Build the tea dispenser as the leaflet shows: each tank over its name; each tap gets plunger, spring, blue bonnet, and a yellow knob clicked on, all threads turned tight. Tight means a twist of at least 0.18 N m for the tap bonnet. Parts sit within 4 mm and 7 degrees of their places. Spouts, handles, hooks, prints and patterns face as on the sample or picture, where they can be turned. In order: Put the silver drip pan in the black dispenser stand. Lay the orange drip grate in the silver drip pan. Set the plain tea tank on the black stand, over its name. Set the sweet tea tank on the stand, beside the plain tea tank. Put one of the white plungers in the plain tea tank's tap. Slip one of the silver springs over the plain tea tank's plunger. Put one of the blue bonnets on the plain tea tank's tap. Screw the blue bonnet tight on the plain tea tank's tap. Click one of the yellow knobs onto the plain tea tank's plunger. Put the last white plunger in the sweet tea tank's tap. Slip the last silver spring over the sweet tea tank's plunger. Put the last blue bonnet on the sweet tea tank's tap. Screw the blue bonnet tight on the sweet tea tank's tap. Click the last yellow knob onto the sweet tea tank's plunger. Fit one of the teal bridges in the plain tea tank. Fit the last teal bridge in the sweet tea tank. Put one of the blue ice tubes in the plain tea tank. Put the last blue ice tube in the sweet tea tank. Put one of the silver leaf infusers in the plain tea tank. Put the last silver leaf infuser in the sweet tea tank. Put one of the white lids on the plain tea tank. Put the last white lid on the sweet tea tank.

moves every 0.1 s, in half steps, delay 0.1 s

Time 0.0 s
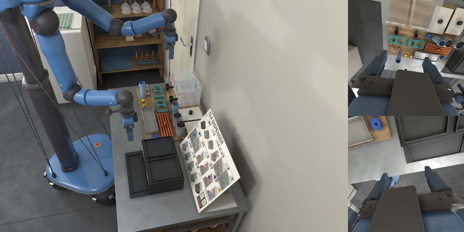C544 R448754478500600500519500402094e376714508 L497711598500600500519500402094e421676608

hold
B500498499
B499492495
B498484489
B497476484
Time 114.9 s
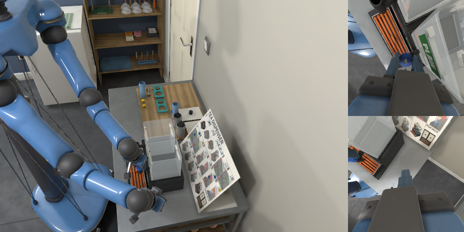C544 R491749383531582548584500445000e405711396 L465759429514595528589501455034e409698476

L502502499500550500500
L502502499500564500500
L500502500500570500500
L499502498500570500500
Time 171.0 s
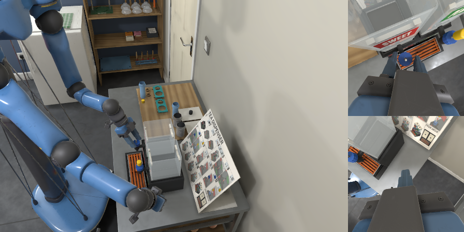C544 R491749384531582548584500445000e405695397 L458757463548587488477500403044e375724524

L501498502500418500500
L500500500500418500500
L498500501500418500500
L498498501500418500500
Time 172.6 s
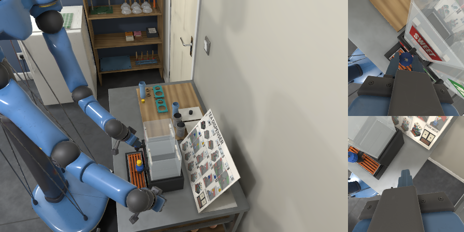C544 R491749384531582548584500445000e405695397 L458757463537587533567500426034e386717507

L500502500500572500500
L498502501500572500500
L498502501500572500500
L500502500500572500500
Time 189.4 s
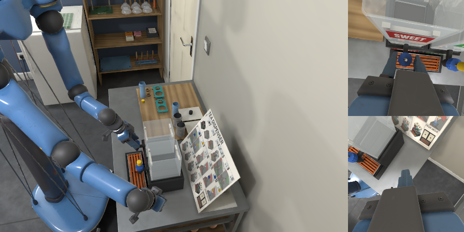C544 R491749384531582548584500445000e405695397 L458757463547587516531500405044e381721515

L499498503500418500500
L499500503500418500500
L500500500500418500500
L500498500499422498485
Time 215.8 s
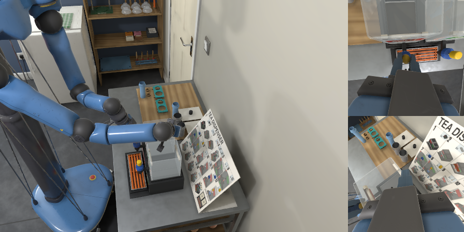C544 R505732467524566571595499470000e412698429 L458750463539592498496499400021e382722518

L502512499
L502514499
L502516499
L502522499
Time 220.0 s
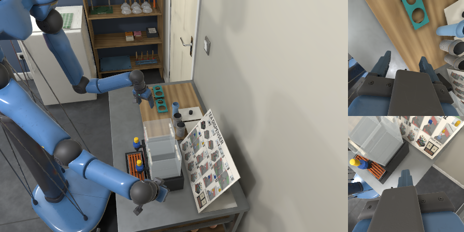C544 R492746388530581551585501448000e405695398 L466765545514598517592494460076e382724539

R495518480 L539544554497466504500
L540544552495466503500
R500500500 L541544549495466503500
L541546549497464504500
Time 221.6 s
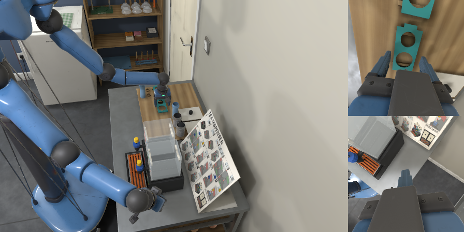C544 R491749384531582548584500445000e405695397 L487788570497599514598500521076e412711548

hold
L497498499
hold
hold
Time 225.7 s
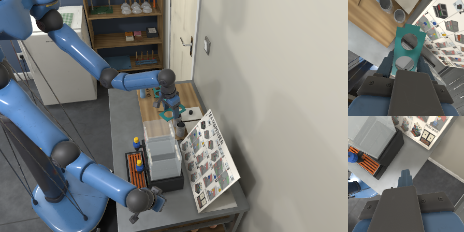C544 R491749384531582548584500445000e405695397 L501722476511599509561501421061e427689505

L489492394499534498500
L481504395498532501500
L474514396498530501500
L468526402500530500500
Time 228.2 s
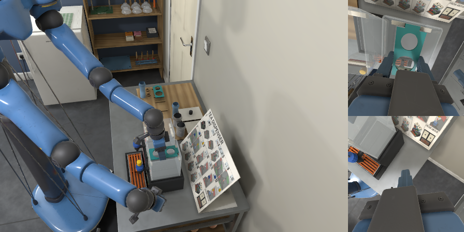C544 R491749384531582548584500445000e405695397 L490742434512599503521500402061e423673484

L500508500
hold
L498500501
hold
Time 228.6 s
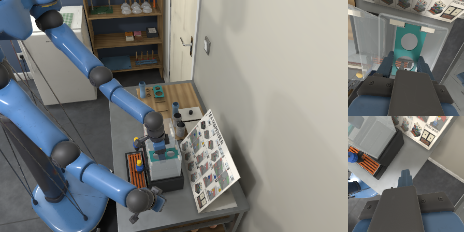C544 R491749384531582548584500445000e405695397 L490744434513599503521500402061e423672484

L500500500500500500510
L500500500500500500507
hold
hold
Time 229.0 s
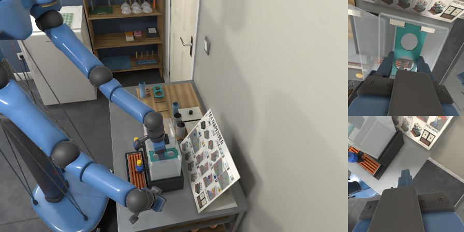C544 R491749384531582548584500445000e405695397 L490744434513599503521500402061e423672484

hold
hold
hold
hold
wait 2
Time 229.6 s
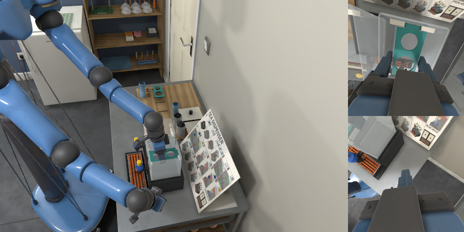C544 R491749384531582548584500445000e405695397 L490744434513599503521500402068e423672484

L501494502
L506472504500496500500
L511448508500492500500
L515432517500490500500
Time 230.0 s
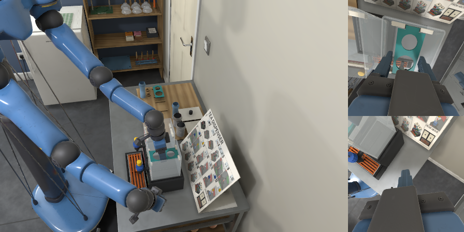C544 R491749384531582548584500445000e405695397 L491738434513599503524500403068e424673485

L516434528502488499508
L516454553502484499500
L513476579502480499500
L515488596502478499500
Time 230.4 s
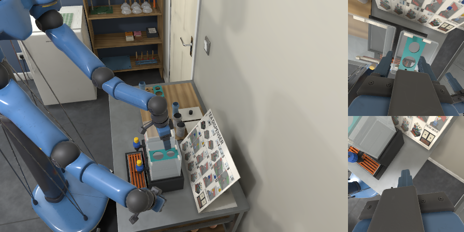C544 R491749383531582548584500445000e405695397 L495727446513599505535501406075e424679491

L515492605503476501500
L514494607503476501500
L513494605502478499500
L510498603502478499500
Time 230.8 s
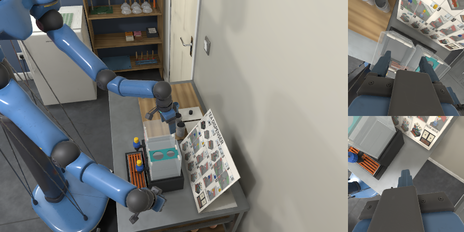C544 R491749384531582548584500445000e405695397 L498726469512599509551501414076e424689503

L508502604502478499500
L505508603502480499500
L501514603502482499500
L498522602502484499500
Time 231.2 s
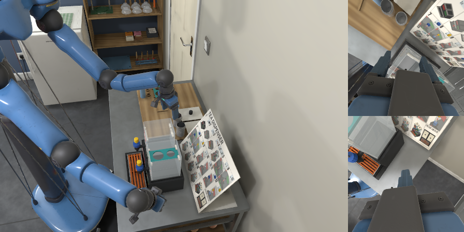C544 R491749384531582548584500445000e405695397 L499728492511599511564501423076e423697514

L494528602503484501500
L490532599503486501500
L488536596502488499500
L485542593500488500500
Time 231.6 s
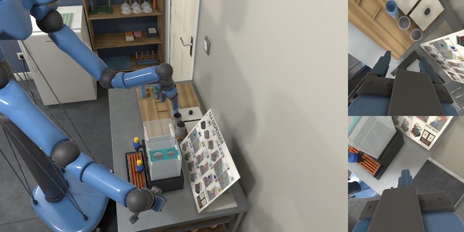C544 R491749384531582548584500445000e405695397 L498735514510599513572502431076e419704525

L482546592500488500500
L482546592502488499500
L482546592502486499500
L482546592502482499500
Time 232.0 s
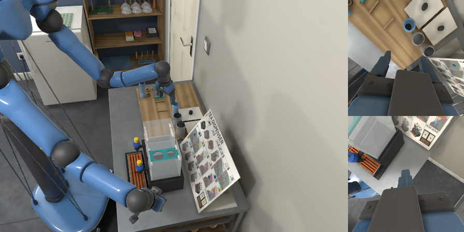C544 R491749384531582548584500445000e405695397 L494745535509599514579502438076e412711534

L484546591502480499500
L484548591502478499500
L481548590502476499500
L481548590502474499500
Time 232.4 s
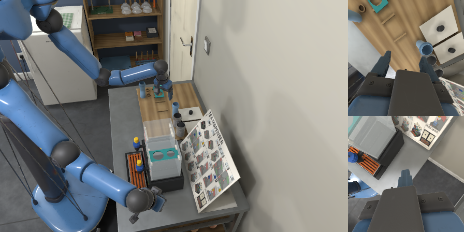C544 R491749384531582548584500445000e405695397 L490756555507598516588502452076e408714542

L481550590502472499500
L481550590504470498500
L483548590504468498500
L483548590502468499500
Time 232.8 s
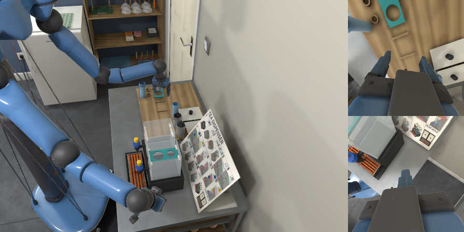C544 R491749384531582548584500445000e405695397 L486767576503598519597502474076e406715548

L483548590502466499500
L481550590504466498500
L480550589504466498500
L482548588504466498500
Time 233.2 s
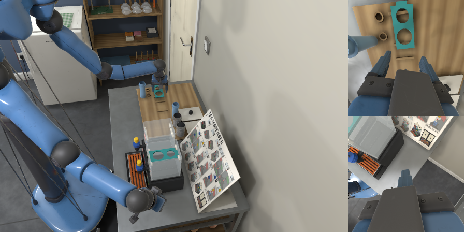C544 R491749384531582548584500445000e405695397 L482779596499598521600501500076e408712556

L483546585504468498500
L487536567502474499500
L490524546501482497500
L496512522501490497500
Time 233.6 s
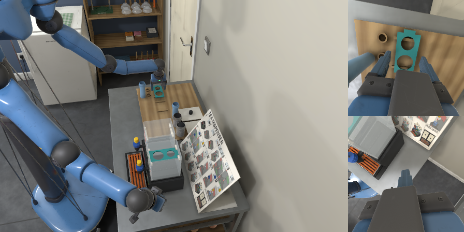C544 R491749384531582548584500445000e405695397 L479787611495598522598500520076e412706565

hold
L500498500
hold
L500500500
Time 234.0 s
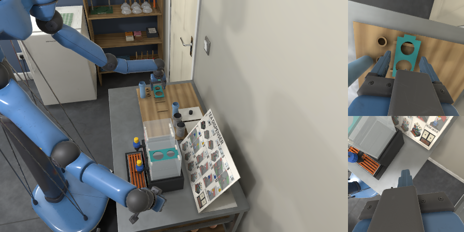C544 R491749384531582548584500445000e405695397 L478788612495598522598500522076e413706565

L502510499
L502520499
L500524500501502502500
L500522500
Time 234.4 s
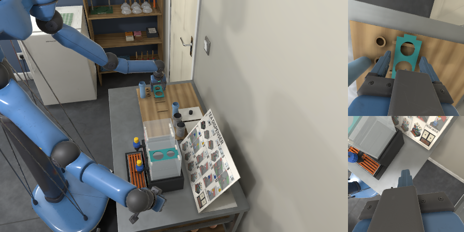C544 R491749384531582548584500445000e405695397 L478792612495597522598500521076e415704566

hold
L499502498
hold
hold
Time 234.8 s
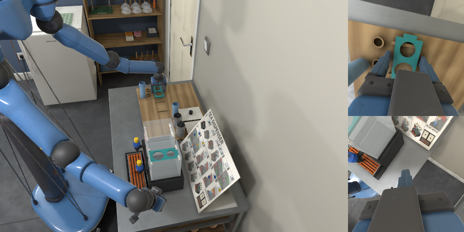C544 R491749384531582548584500445000e405695397 L479793611495597522598500521076e416703566

L498500501499500498480
hold
hold
hold
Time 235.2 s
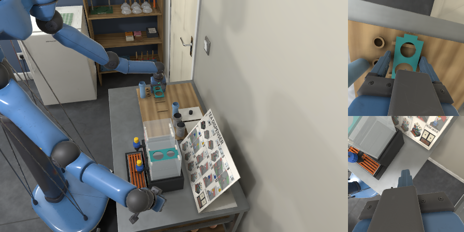C544 R491749384531582548584500445000e405695397 L478793611496598522598500521076e415703566

hold
hold
L501496497
L504478482
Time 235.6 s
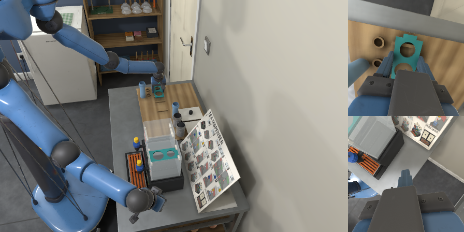C544 R491749384531582548584500445000e405695397 L478793611496598522598500521061e415704566

L509456464
L513436446501502502500
L514426430501506502500
L514426421500512500500
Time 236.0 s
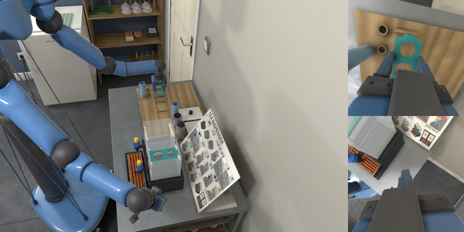C544 R491749384531582548584500445000e405695397 L481780600496597522598500519061e410710558

L514432417500516500500
L512438413501522502500
L511442411501528502500
L511446407503532501500
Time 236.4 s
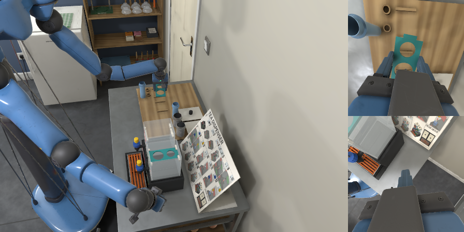C544 R491749384531582548584500445000e405695397 L484766581500597524600500502061e406714550

L510450405503534501500
L513450406502534499500
L515448407502534499500
L518444408504534498500
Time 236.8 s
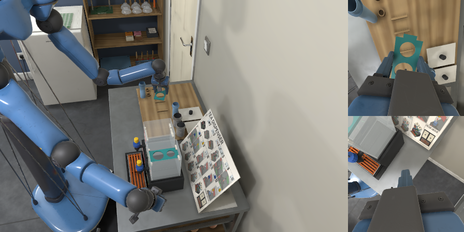C544 R491749384531582548584500445000e405695397 L487754560507597525597500476061e405715541

L522442410504534498500
L523440412504534498500
L524438414504534498500
L526436415503534496500
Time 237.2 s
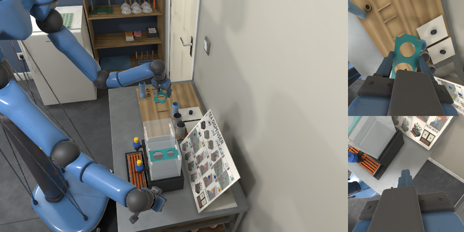C544 R491749384531582548584500445000e405695397 L492741540515596525587499451061e409713534

L526438415503534496500
L524440414504534498500
L520442411504534498500
L516450404504536498500
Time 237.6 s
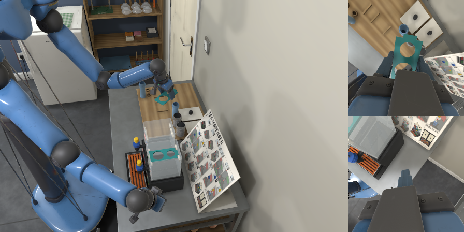C544 R491749384531582548584500445000e405695397 L497728520524594523571499430061e414708525

L507460400502536499500
L497474396501536502500
L489488394500536504500
L480502394496534506500
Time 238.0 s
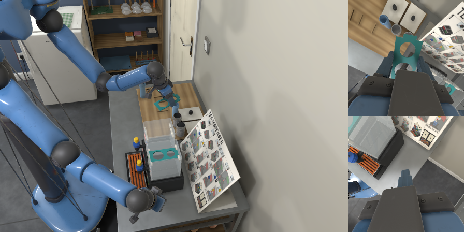C544 R491749384531582548584500445000e405695397 L497722497528595517549501413061e416704515

L472516396495532507500
L462530403496530509500
L458538414496526509500
L466534432496520509500
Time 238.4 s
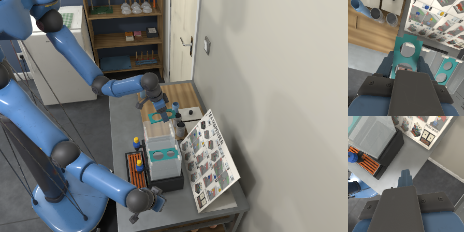C544 R491749384531582548584500445000e405695397 L490728475525597508528501404061e413704508

L474526453496514506500
L486514476
hold
hold
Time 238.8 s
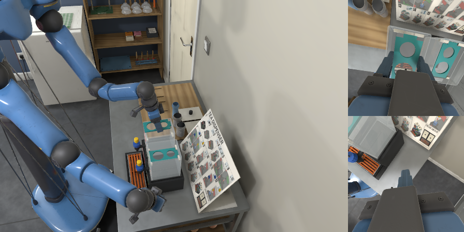C544 R491749384531582548584500445000e405695397 L486731469522597505522500402061e411704506

hold
hold
hold
L500496500
hold
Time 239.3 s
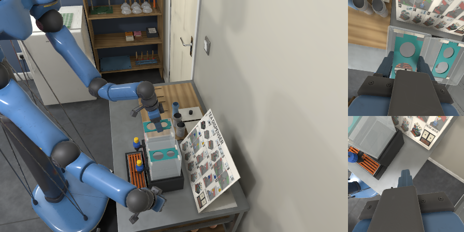C544 R491749384531582548584500445000e405695397 L486731469522597505522500402061e411704506

hold
hold
L506506504498502501500
L511510504
L508510503
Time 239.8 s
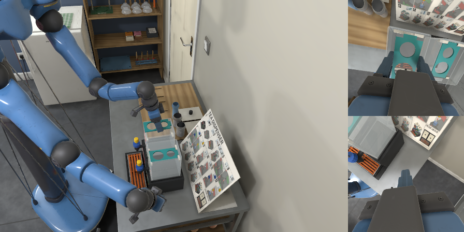C544 R491749384531582548584500445000e405695397 L487732469522597504521500402061e412704507

L503510501
L500512500
L498512501
L498512501
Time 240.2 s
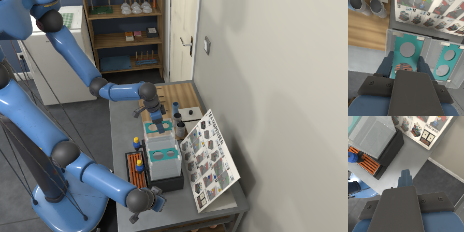C544 R491749384531582548584500445000e405695397 L488735469522597504521500402061e411704507

L500514500
L500526500
L498536501
L498532501
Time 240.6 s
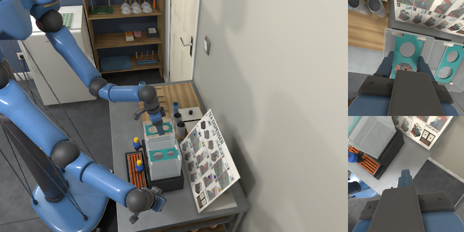C544 R491749384531582548584500445000e405695397 L488739469522597504521500402061e410706508

L498522501
L500510500
hold
hold
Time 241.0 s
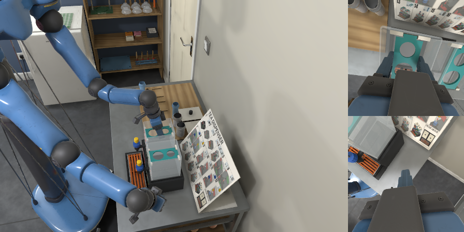C544 R491749384531582548584500445000e405695397 L488744469522597504521500402061e409706508

L500498500500500500510
L500498500500500500507
hold
hold
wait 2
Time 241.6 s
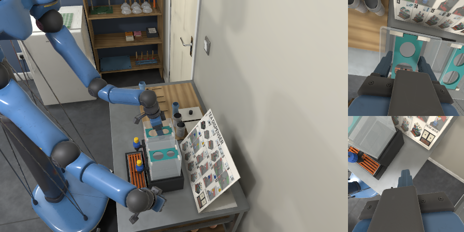C544 R491749384531582548584500445000e405695397 L488744469522597504521500402068e409706508

L503486501
L505462502
L511440512501500497500
L515426530500500496500
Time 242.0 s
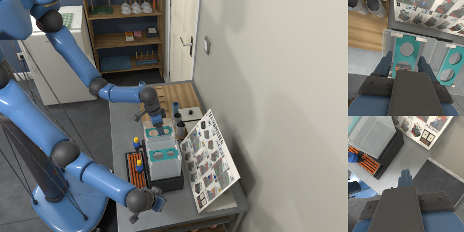C544 R491749384531582548584500445000e405695397 L489736470523597505521500402068e411705508

L516424553500500496482
L514436571501500497500
L515452587503500496500
L518468594502500495500
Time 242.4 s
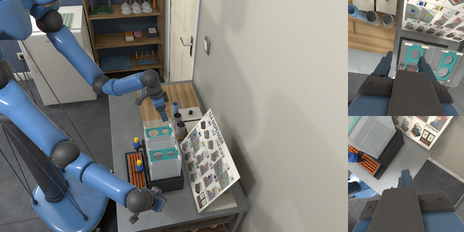C544 R491749384531582548584500445000e405695397 L493722485526596505520499402067e415704513

L522484596504498494500
L528498596503498492500
L529512593502500490500
L529522593504500489500
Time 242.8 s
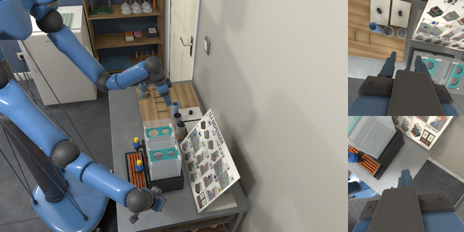C544 R491749384531582548584500445000e405695397 L499721506532595506521499402050e415707523

L527534589504500489500
L525546584502500490500
L518560576503500492500
L517568568503500492500
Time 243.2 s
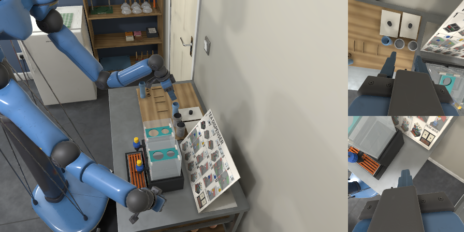C544 R491749384531582548584500445000e405695397 L504731525538592508521500402050e410712532

L516574562503500492500
L513578556503500492500
L512580554502500495500
L513578556502500495500
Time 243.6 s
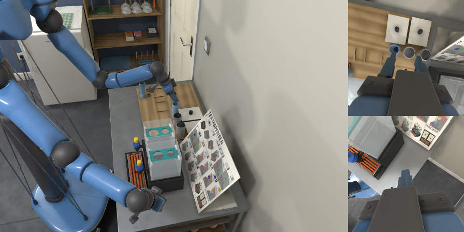C544 R491749384531582548584500445000e405695397 L507748538543590509521500402050e405715537

L511568548502500495500
L507550537502500495500
L504528521
L500512509
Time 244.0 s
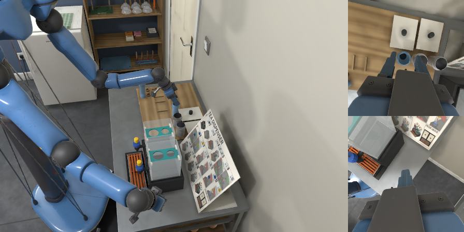C544 R491749384531582548584500445000e405695397 L509760547546588510521500402050e403716540

hold
hold
hold
hold
L499510498
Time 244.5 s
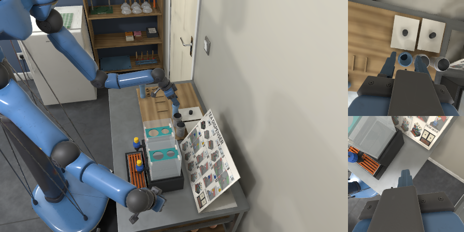C544 R491749384531582548584500445000e405695397 L509761547546588510521500402050e403716540

L499520498
L500522500
L500518500
L500512500
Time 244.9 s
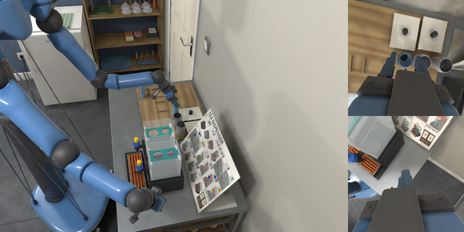C544 R491749384531582548584500445000e405695397 L509765547546588510521500402050e403717540

hold
hold
hold
L498498501499500498480
hold
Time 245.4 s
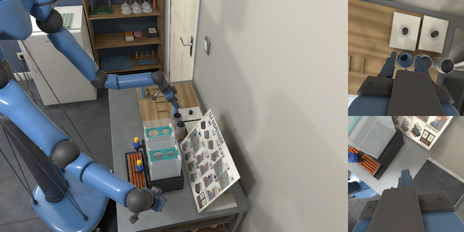C544 R491749384531582548584500445000e405695397 L509766547546588510521500402050e402717540

L500500500
hold
hold
hold
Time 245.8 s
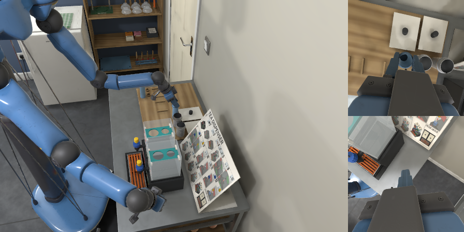C544 R491749384531582548584500445000e405695397 L509766547546588510521500402035e402717540

L495486498
L487460496
L479432490
L473410487
